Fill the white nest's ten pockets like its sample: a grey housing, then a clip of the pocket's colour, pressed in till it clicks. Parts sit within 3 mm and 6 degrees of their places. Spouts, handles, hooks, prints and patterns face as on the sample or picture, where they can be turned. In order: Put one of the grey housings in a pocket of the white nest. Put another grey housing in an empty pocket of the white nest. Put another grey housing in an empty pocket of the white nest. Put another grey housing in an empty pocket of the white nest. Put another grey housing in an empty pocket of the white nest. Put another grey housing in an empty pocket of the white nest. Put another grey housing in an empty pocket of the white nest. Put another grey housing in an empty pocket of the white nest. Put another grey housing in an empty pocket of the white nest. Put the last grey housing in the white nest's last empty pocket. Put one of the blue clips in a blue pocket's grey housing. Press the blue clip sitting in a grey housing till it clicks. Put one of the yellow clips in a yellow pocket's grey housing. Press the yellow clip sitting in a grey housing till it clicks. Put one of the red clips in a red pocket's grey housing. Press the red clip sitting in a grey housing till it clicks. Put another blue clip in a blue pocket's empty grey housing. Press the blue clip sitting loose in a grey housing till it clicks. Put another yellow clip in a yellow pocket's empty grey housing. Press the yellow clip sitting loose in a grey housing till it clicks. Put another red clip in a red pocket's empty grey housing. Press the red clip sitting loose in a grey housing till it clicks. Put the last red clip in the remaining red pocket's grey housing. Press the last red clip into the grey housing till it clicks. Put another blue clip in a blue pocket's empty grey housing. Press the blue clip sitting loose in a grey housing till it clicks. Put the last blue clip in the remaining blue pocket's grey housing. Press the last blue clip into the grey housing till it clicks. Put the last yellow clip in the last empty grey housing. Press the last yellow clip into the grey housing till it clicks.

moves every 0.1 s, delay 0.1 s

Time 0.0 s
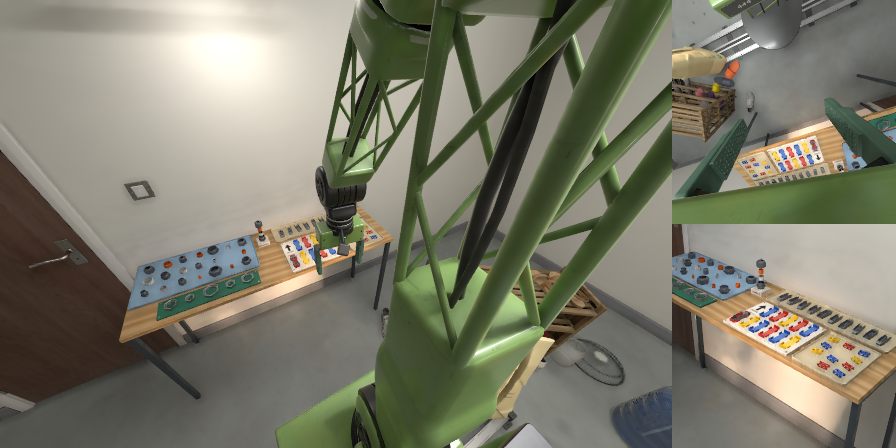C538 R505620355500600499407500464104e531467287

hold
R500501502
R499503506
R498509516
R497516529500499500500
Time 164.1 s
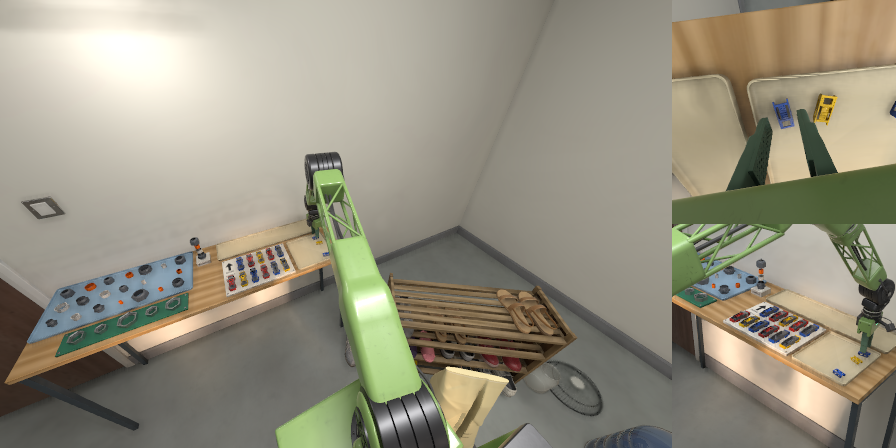C538 R469729514500600500560500420033e491584435

hold
hold
hold
R500501500
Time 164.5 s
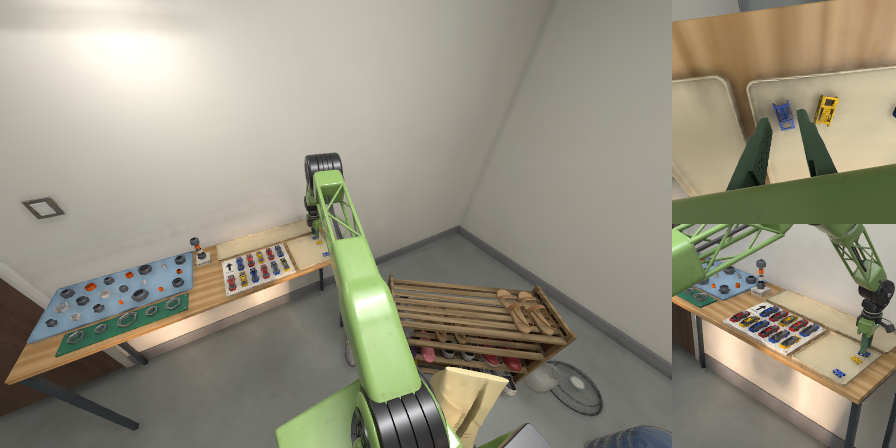C538 R469730514500600500559500420033e490585435

R500504500
R500508500
R499510500
R499508500
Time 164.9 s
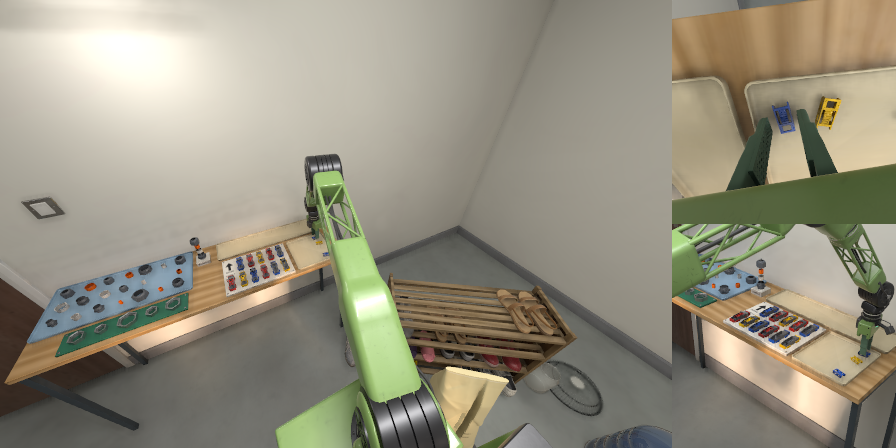C538 R469733514500600500559500420033e490587436

R500505500501499500482
R500502499
R499501499
hold
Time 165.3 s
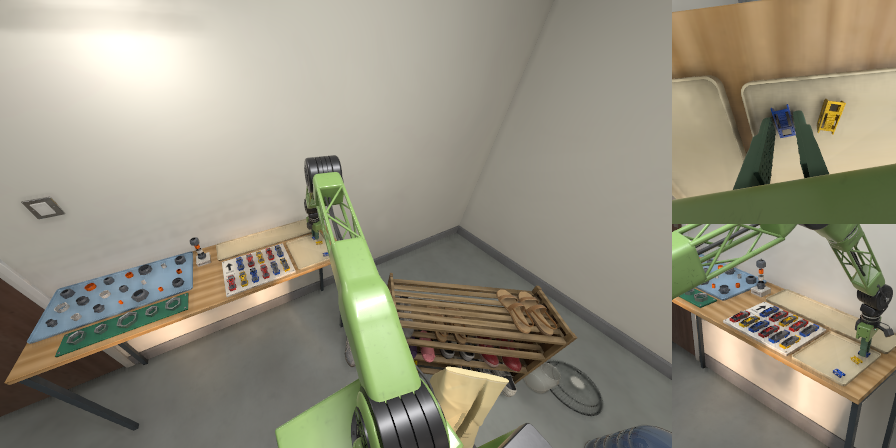C538 R468734514500600501560500420020e490588436

hold
hold
R500500500500500500496
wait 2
R500495500
R499489499500501500500
R496478494500505501500
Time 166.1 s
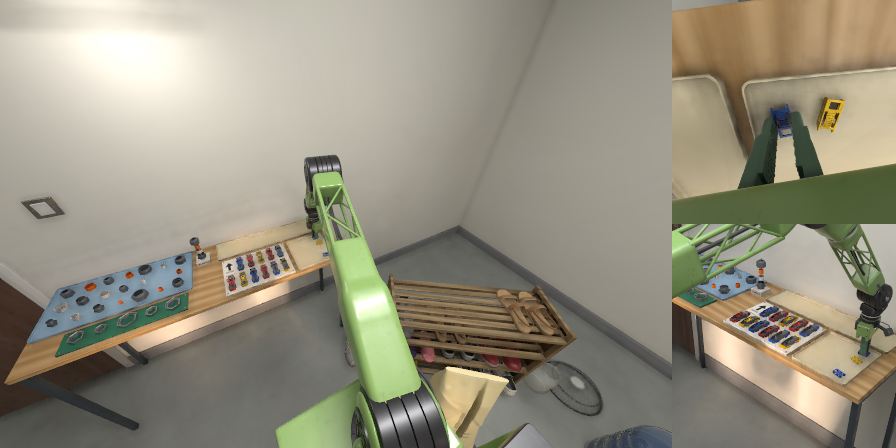C538 R468732513500600501560500420019e490586435

R491472487500510501500
R481475474499520500500
R471484463499529500500
R466493456499533500500
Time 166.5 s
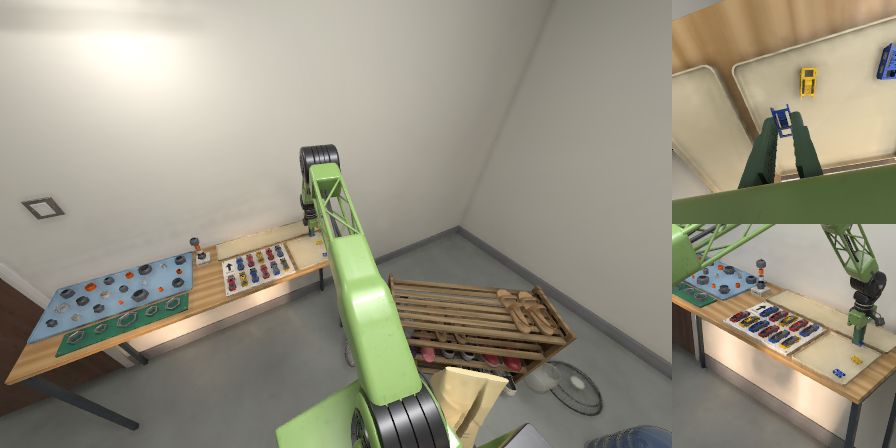C538 R461723503500600501535501406019e485573429

R466497455500534500500
R466500456500535500500
R466501455499535500500
R466500455499535500500
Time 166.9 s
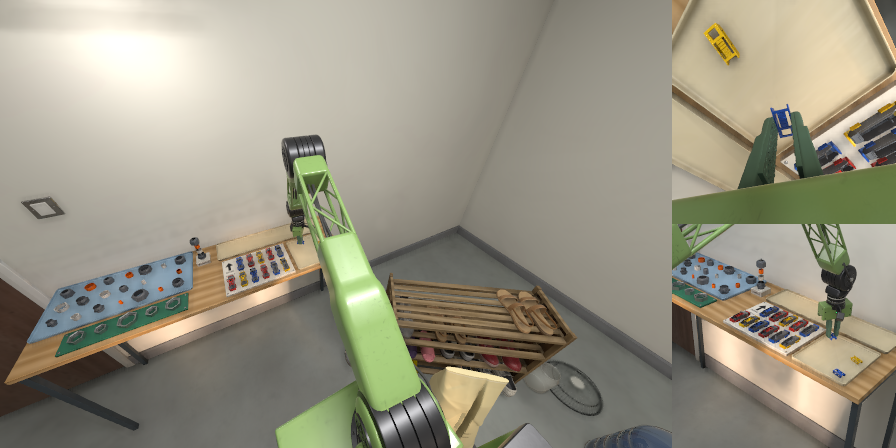C538 R447722484500600501485501401019e473565421

R466500455499535501500
R466501455499534501500
R466500456500534500500
R467500456500534500500
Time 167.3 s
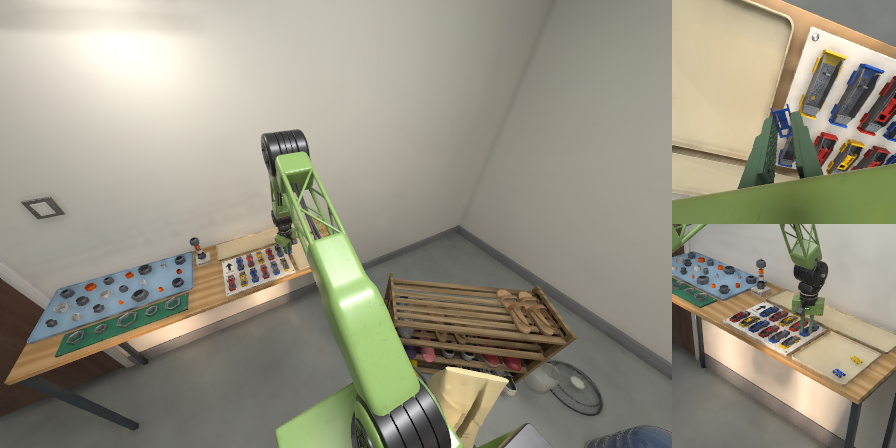C538 R432722465500600501439501421019e461559412

R468503458499533500500
R473506464499529501500
R482509477499519500500
R492509488500509500500
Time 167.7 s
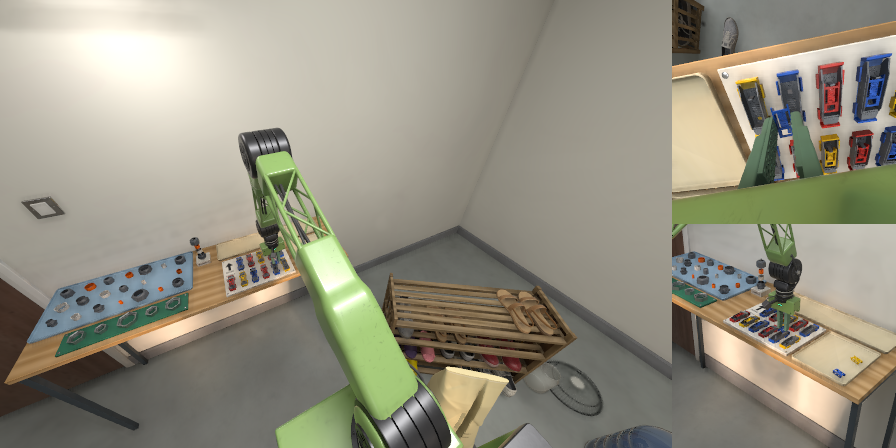C538 R422724450500600501413500451019e451558405

R497507497500503500500
R499504499
hold
hold
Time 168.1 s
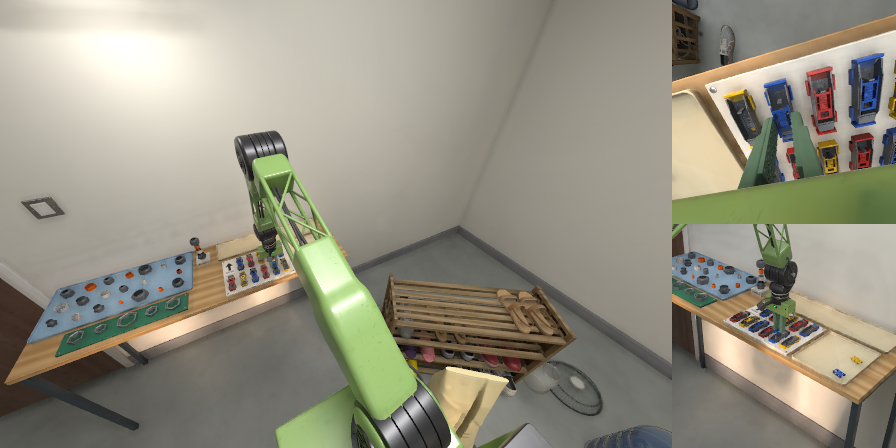C538 R421726449500600500411500453019e449560405

hold
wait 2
R500502501
R499503502
R499504502
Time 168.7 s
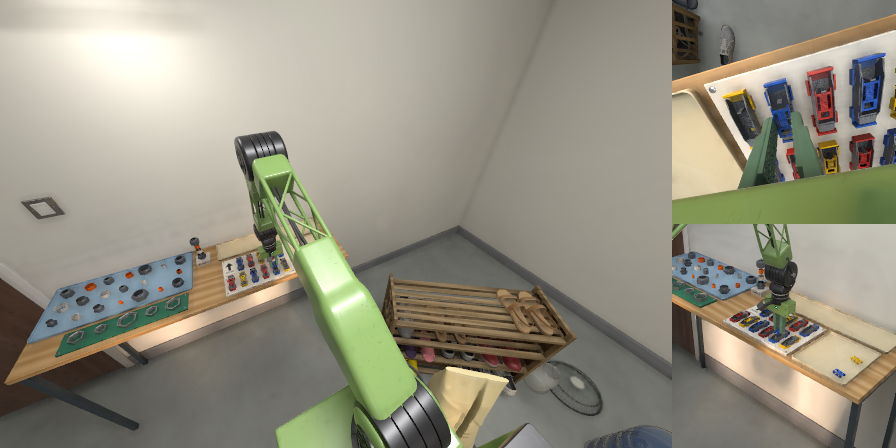C538 R421727449500600500412500453019e449560405

R500504501
R501503500
R502502501
R501502500
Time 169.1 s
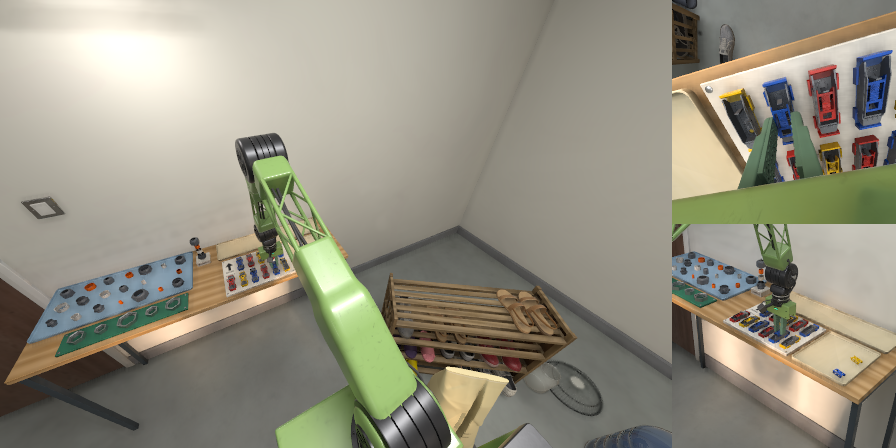C538 R421728449500600500412500453019e449561406

R499503500
R499504499
R499503500
R500502500
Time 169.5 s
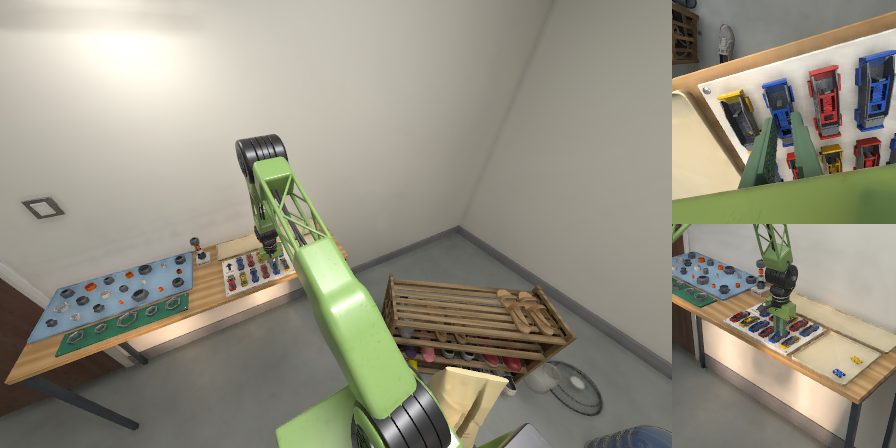C538 R421730449500600501412500453019e449563406

hold
hold
hold
R500500500500500500510
R500500500500500500504
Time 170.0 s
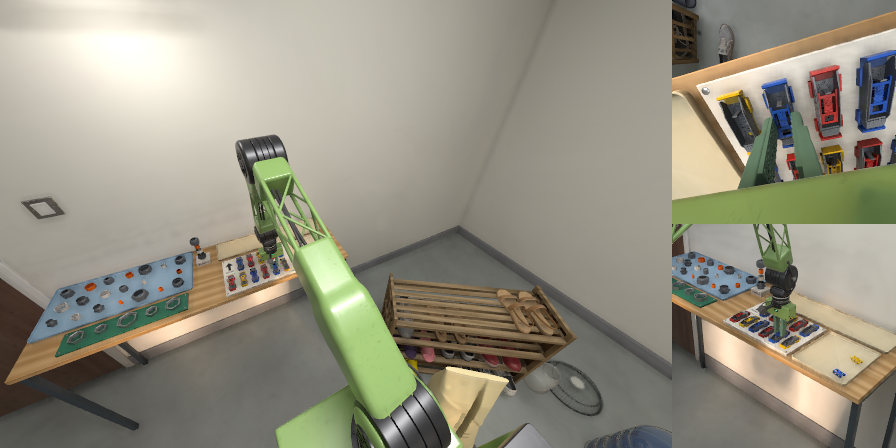C538 R421730449500600501412500453020e449563406

hold
hold
R500500500
R501498500
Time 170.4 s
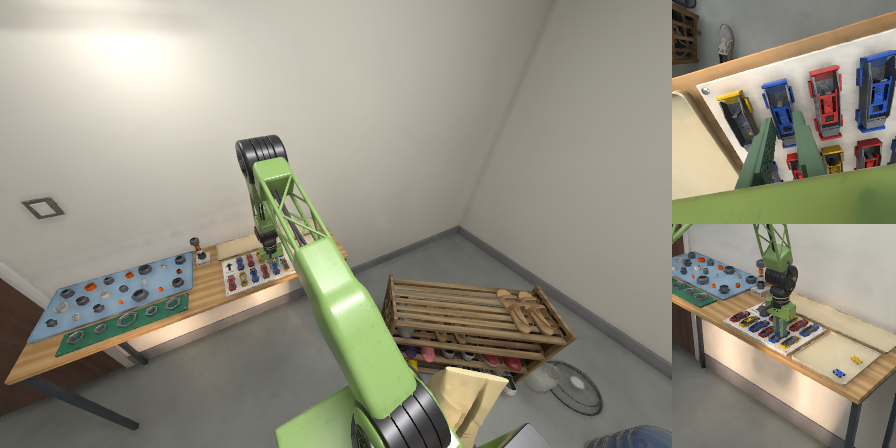C538 R421730449500600500412500453023e449563406

R503498502
R507499504
R508500504
R506501503
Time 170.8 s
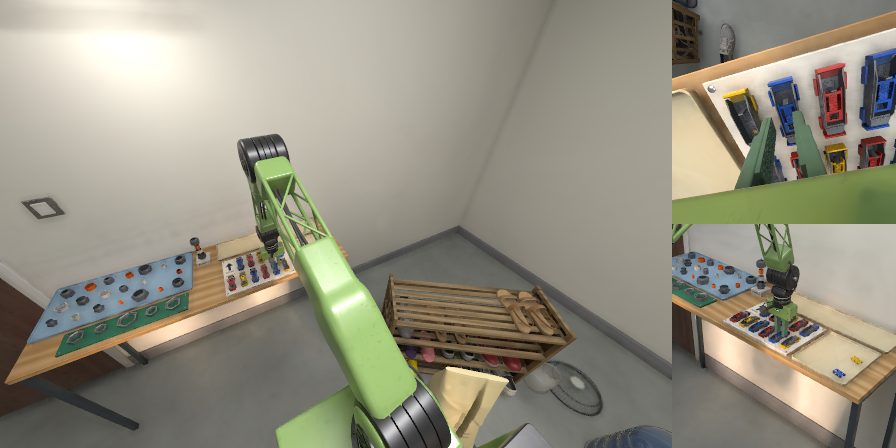C538 R423729450500600500411500453023e451562407

R503502502
R501506501
R501507500
R501506498
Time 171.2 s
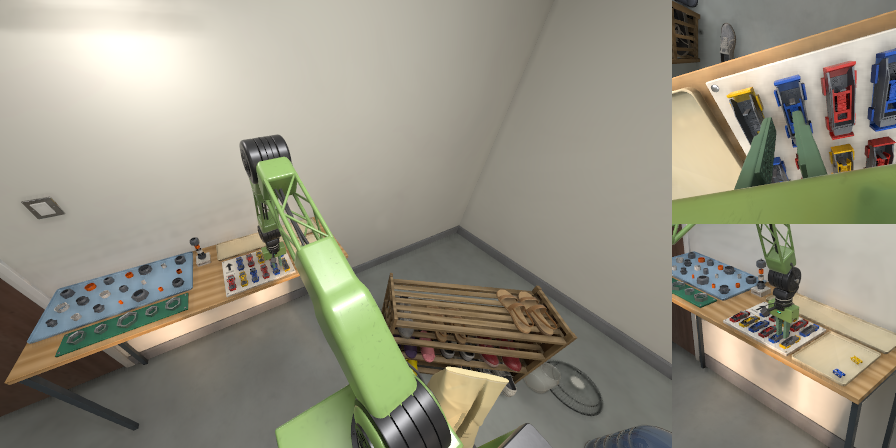C538 R424731451500600501412500453022e451563408

R502509498
R502515498
R502517498
R502516498499500499500
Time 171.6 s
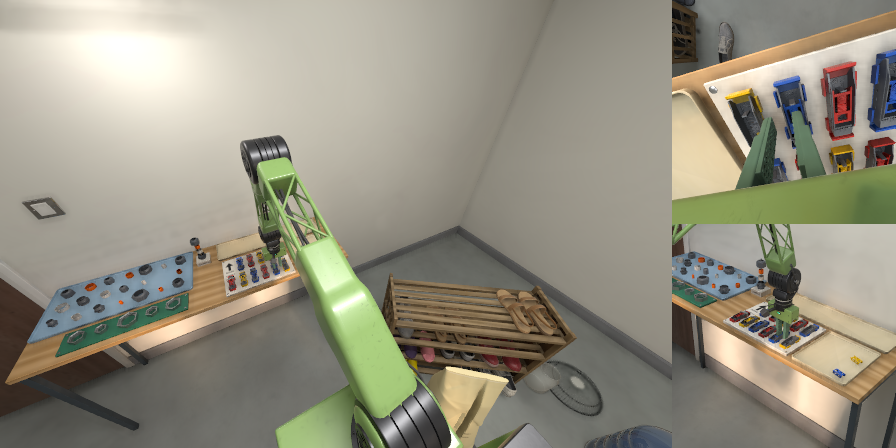C538 R423731451499600501411499453022e451564409

R502512499
R502505499
R502502499
R501502499
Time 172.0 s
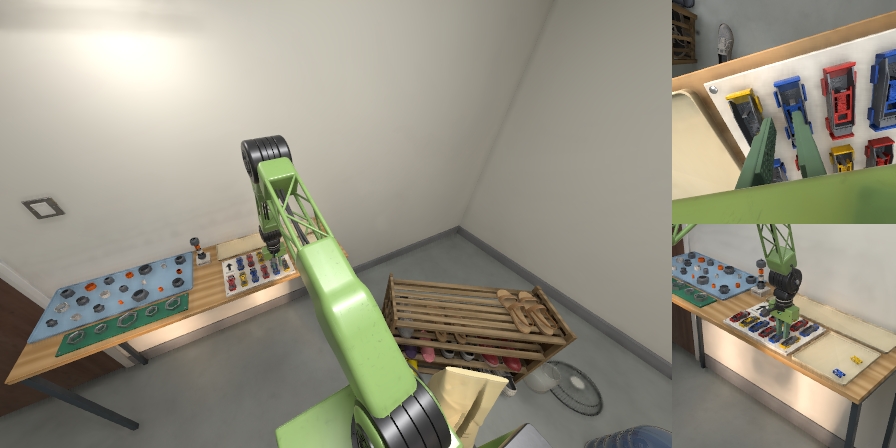C538 R424731451499600500411499454023e451563409

R501502500
hold
hold
R501497500
R502492501500499500500
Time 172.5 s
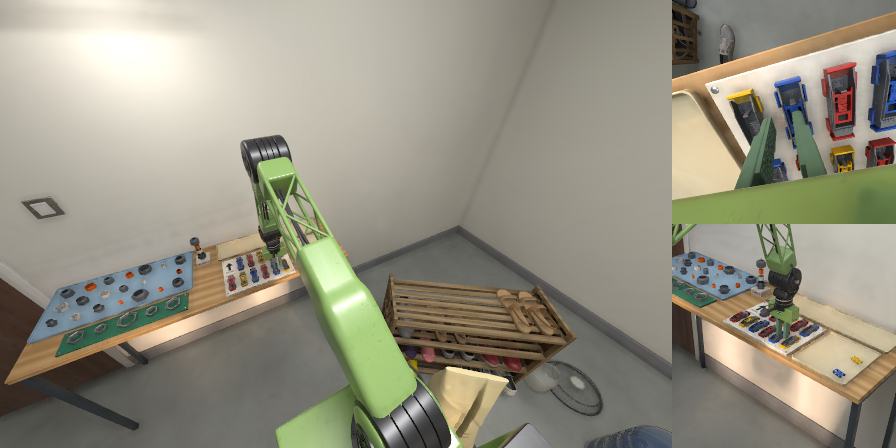C538 R424731451499600500411499454023e451563408

R510486504500494500500
R520483508501487500510
R535487514501478500500
R547495519500471499500
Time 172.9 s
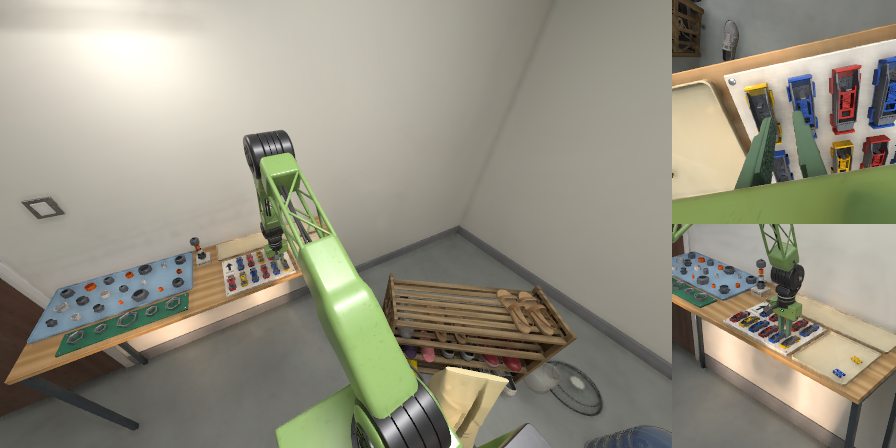C538 R430725453499600501419500442030e458558409

R554500522500467499500
R555500522500466500500
R554499522500466500500
R554501523500466500500
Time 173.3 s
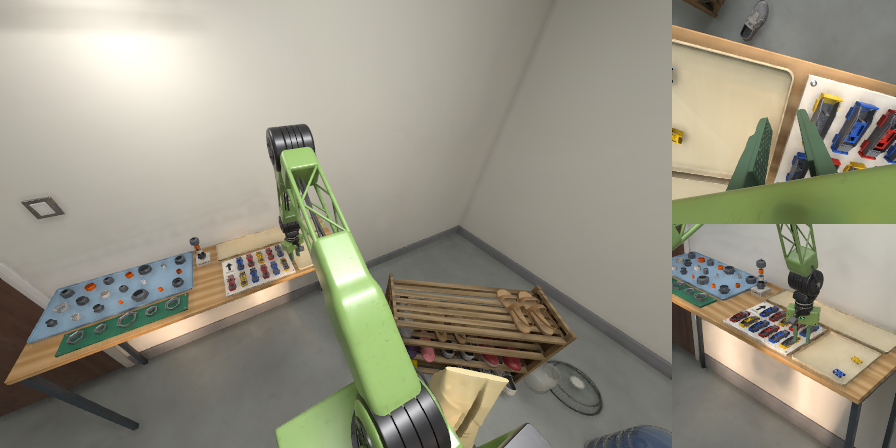C538 R449724462500600500449500414033e471557415

R554501522500466499500
R555500522500466499500
R551502521500468500500
R547506519500471500500
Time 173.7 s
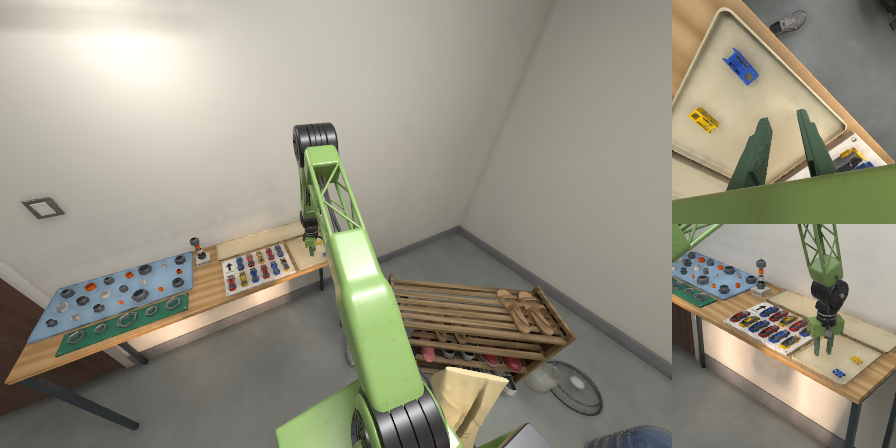C538 R472724471500600500497500400033e488557422

R534510514501478499500
R519513508501487499500
R507511503500495500500
R502507501
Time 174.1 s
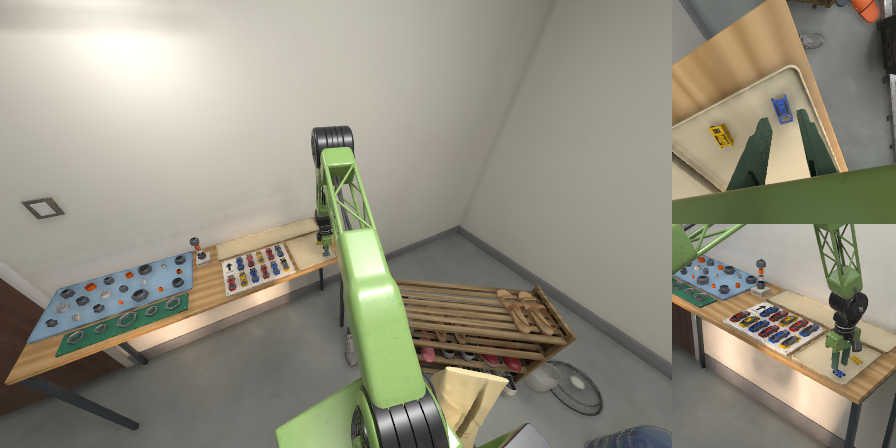C538 R488729478500600500530500405033e499562428

hold
hold
R500501500
hold
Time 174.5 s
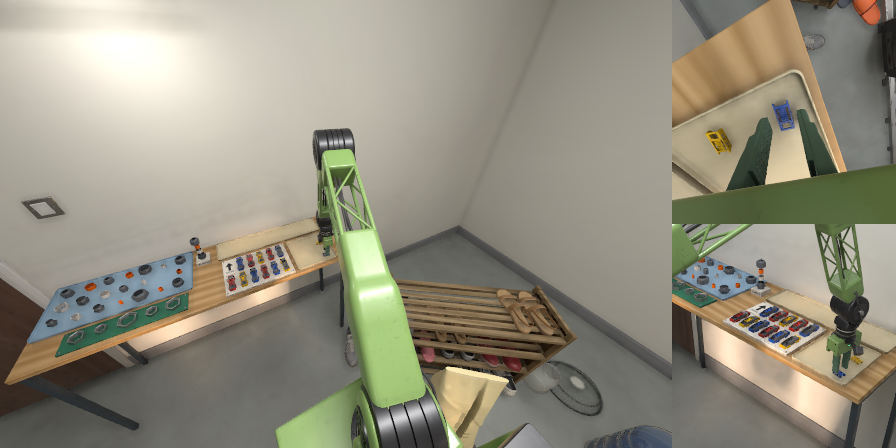C538 R488730478500600500530500405033e499563428

hold
hold
R500501500500499500500
R500503500
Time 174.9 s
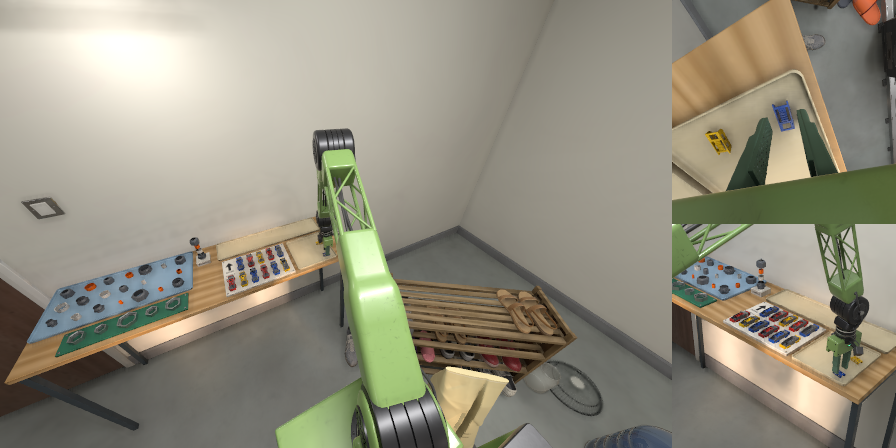C538 R488730478500600500530500405033e499563428

R500507500
R500510500
R499509500500499499500
R499505500500499499482
